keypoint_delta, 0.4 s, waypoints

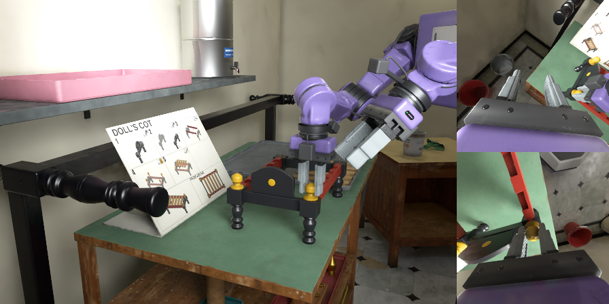R 189 308 865, 0 100 0, 84 0 -54, 27. L 211 177 669, -70 71 -4, -5 0 100, 50. Base. Camera 1204, 0 25 97, 100 1 0

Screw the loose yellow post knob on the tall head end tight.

R501500500490500509509500491 L500500500
